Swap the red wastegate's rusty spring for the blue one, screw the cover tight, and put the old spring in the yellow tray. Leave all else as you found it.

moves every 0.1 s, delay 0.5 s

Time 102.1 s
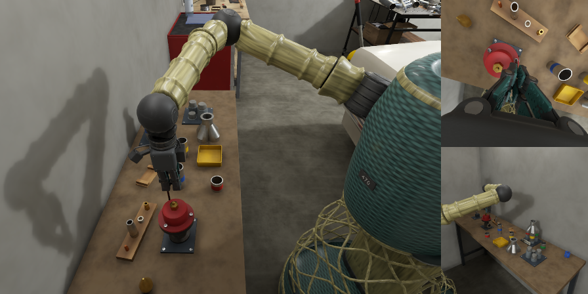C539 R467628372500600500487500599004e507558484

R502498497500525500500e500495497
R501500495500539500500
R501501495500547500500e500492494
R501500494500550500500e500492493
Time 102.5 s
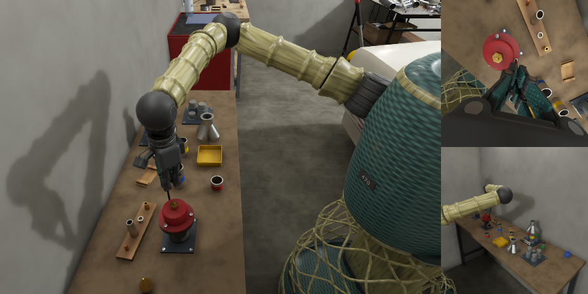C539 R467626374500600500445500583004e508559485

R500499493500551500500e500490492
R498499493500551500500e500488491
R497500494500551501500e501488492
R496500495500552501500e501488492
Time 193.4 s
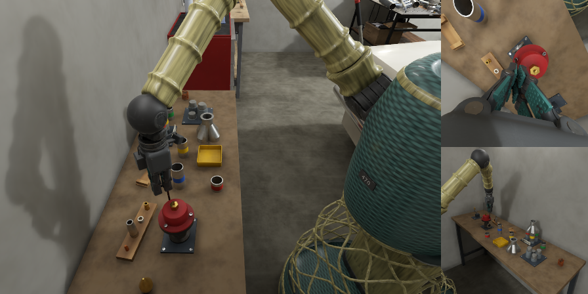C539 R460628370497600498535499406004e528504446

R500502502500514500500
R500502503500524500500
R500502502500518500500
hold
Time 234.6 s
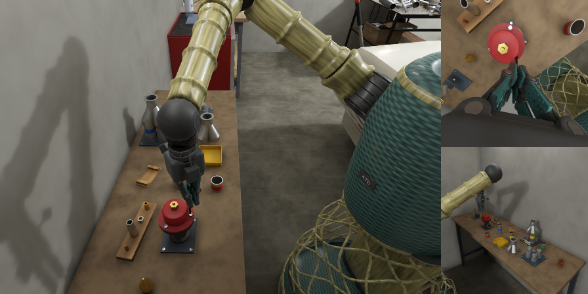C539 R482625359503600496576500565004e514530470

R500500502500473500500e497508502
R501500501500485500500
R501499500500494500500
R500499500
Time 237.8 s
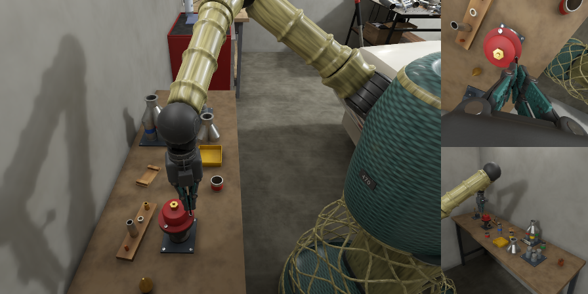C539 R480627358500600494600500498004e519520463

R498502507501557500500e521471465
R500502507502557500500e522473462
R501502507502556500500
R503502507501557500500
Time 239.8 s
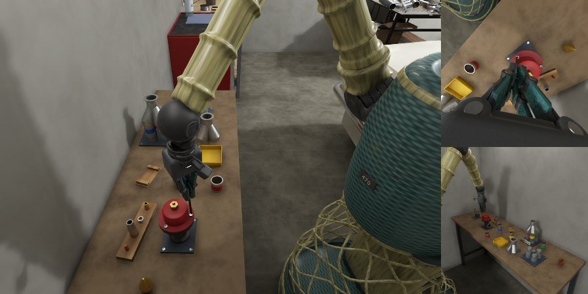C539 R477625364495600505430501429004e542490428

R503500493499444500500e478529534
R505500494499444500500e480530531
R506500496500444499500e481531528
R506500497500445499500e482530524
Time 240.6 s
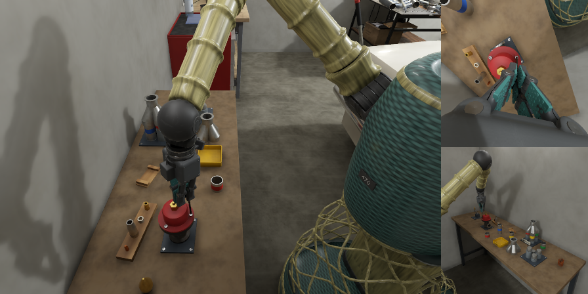C539 R478626359496600495580500440004e523513459

R505500503500447500500e489523511
R505500503500447500500e490522510
R504500504500446500500e491521508
R503500505500446500500e492520507
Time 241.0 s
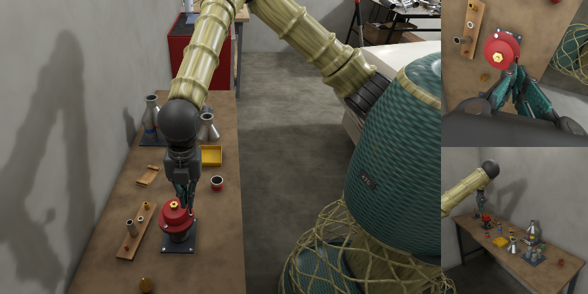C539 R480626358501600493599500517004e516525468

R502500506500447499500e493518506
R501500506500446499500e494517505
R499500506500446500500e495515505
R498500505500451500500e495513503
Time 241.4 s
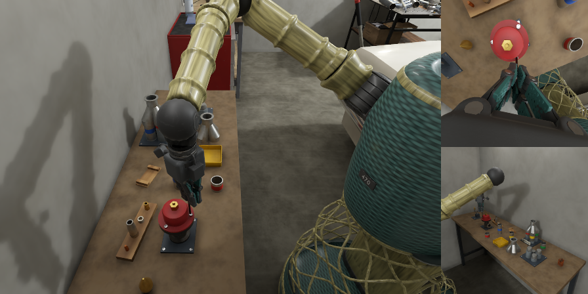C539 R483626360505600496556500583004e512535472

R497499504500458500500e496511502
R498500502500469500500e497508501
R499500501500480500500
R500499500500490500500
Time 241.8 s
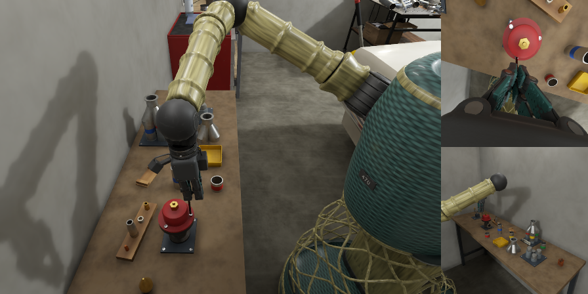C539 R483626362507600501478500598004e510542475

hold
hold
R500501500501501500500
R501503499
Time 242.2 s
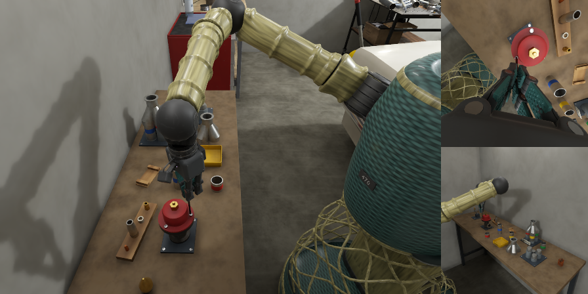C539 R482626364505600504429500571004e508546476

R501504499501500500500
R501505500
R500503500
R500502499
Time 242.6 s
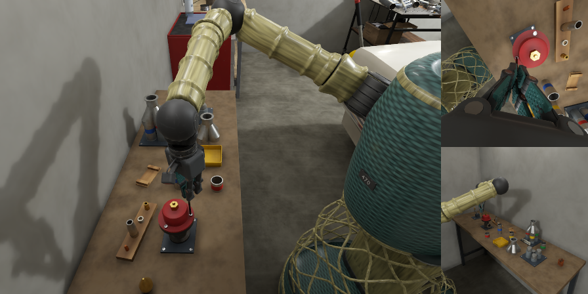C539 R482626364505600505426500567004e508546475

hold
hold
R501500498499513500500
R502501497499528500500e502496501
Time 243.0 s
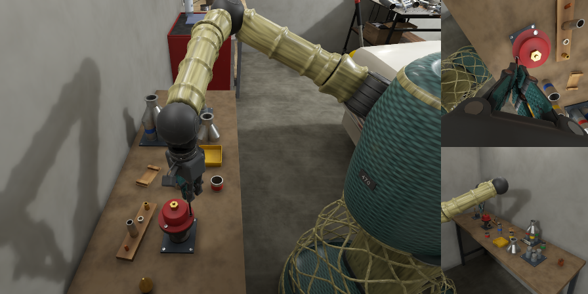C539 R482628364505600506426499567004e508546475

R503501495499540501500
R503501494499548501500e504490499
R501501493499552501500e505488498
R500501493500552501500e505487496
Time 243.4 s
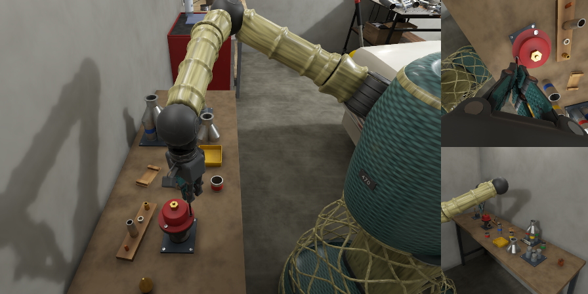C539 R482628364505600506428499569004e508545474

R499501494500553501500e506485495
R498501494500553501500e507483495
R497501495500553501500e507482492
R496501495500552501500e508480491
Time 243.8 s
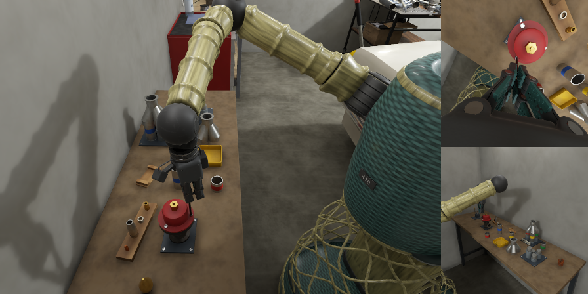C539 R483628362507600501483500599004e510541473

R495501496500553500500e509478490
R494502498500553500500e510477489
R494502499500553501500e511476487
R494502500501554501500e513474484
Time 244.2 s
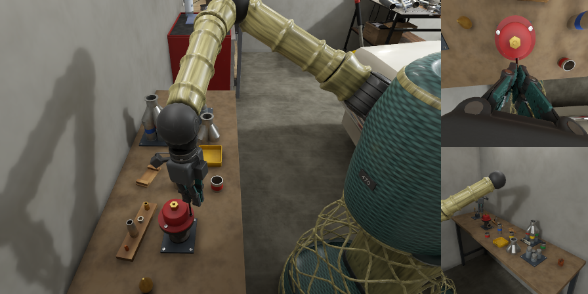C539 R483628359506600497558500581004e512534471

R494502501501555500500e514472480
R494502503501555500500e516471477
R495502504501555500500e517470474
R497502506501556500500e519470471
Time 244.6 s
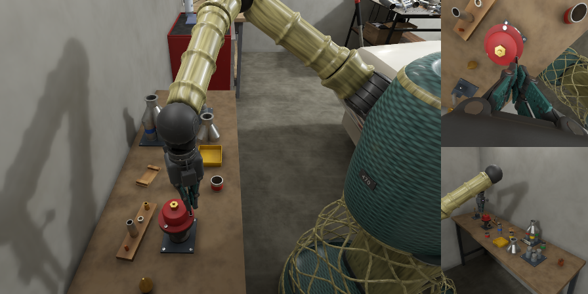C539 R480628358502600493599499515004e517524466

R498502507502557500500e520469467
R499502507502558500500e521471463
R500503507502558499500e522472460
R502503508501558499500e523474458
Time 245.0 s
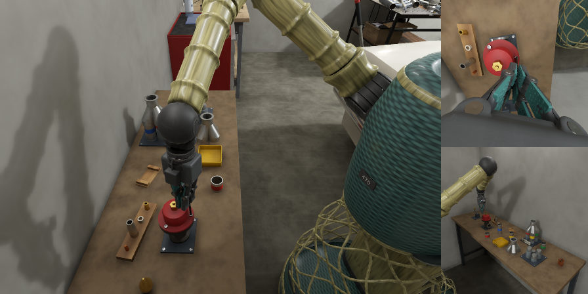C539 R478628359496600494578499438004e523512457

R504503507501558500500e524476456
R505503506502558500500e524479454
R506503505502558500500e524483453
R505503504502548500500e520488460
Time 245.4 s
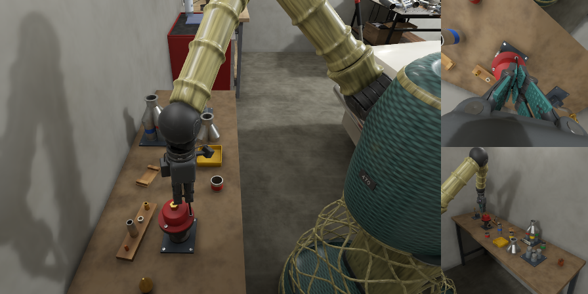C539 R476628361493600499504499400004e533499443

R505502503502536500500e515491468
R503499502502520500500e511494478
R502495501503507500500
R500494500503491500500e502499500
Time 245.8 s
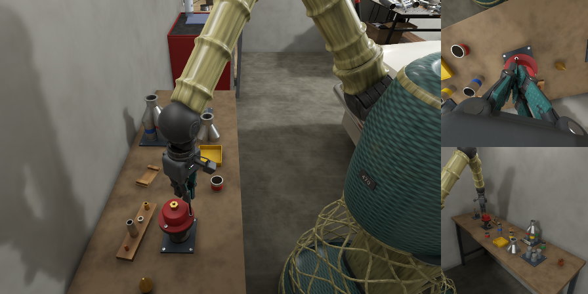C539 R478628364496600503426499433004e543490426

R498496500502478500500e494503513
R496499498500463500500e486508527
R495500496500451500500e480512537
R497500494499445500500e476516542
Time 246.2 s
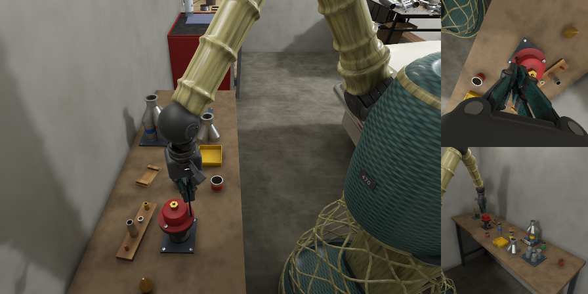C539 R479627365498600505404500473004e548487418

R498500493499443499500e475520542
R498500493500443499500e475524541
R499500493500444500500e476527540
R501500493499445500500e477528538
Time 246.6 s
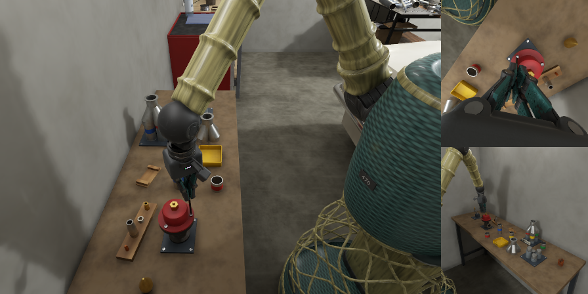C539 R478626364495600506423500436004e542490428

R502500493499444499500e477530535
R503500494500444499500e479531532
R504500495500445500500e481531529
R506500496499446500500e483530525
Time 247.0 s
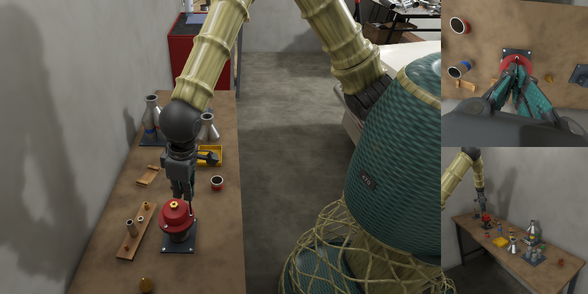C539 R477626362493600501497500400004e532500446

R506499497499447499500e484529522
R506500498500446499500e484529518
R506500499500446500500e486528515
R507501500500446500500e487526513
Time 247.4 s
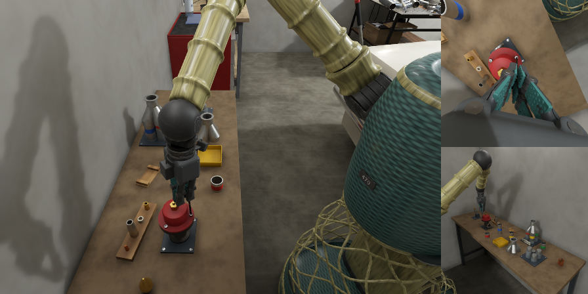C539 R477626359495600495572500431004e523513460

R507500502500446500500e489525511
R506500503500446500500e490523509
R504500504500446499500e491521508
R503500505500446499500e491519506
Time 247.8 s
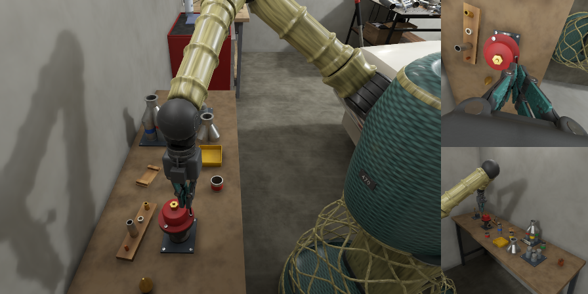C539 R480626358501600493600500505004e517525468

R503500505500447500500e492519505
R502500505500446500500e493517504
R500500506500446500500e494515503
R498500505500448500500e495513502
